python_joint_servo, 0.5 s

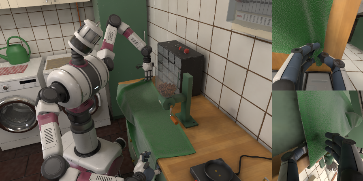R joints 63 41 119 68 -41 -69 -170, 619 -132 837, -4 96 -29, -97 3 23, 42, tips 0 -31 145, 23 29 146, 0 29 146, -23 29 147. L joints 34 137 121 126 -62 -47 -54, 269 557 915, 0 0 -100, -69 72 0, 1, tips 0 5 143, 23 -3 144, 0 -14 147, -23 -4 145. Torso joints 153. Camera 920 -774 1640, -43 76 -49, 88 47 -6
right.servo_j([1.102, 0.712, 2.078, 1.184, -0.723, -1.197, -2.964])
right.gripper.move(0.042)
right.move_thumb(0.000, -0.031, 0.145)
right.move_index(0.023, 0.029, 0.146)
right.move_middle(0.000, 0.029, 0.146)
right.move_ring(-0.023, 0.029, 0.147)
left.servo_j([0.586, 2.383, 2.118, 2.192, -1.087, -0.820, -0.947])
left.gripper.move(0.001)
left.move_thumb(0.000, 0.005, 0.143)
left.move_index(0.023, -0.003, 0.144)
left.move_middle(0.000, -0.014, 0.147)
left.move_ring(-0.023, -0.004, 0.145)
torso.move(0.153)

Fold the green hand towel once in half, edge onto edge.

right.servo_j([1.084, 0.735, 2.075, 1.234, -0.719, -1.171, -2.957])
right.gripper.move(0.030)
right.move_thumb(0.000, -0.024, 0.145)
right.move_index(0.023, 0.023, 0.146)
right.move_middle(0.000, 0.023, 0.146)
right.move_ring(-0.023, 0.023, 0.147)
left.servo_j([0.584, 2.382, 2.119, 2.191, -1.089, -0.820, -0.944])
left.move_thumb(0.000, -0.003, 0.139)
left.move_index(0.023, -0.002, 0.144)
left.move_middle(0.000, -0.003, 0.143)
left.move_ring(-0.023, -0.001, 0.144)
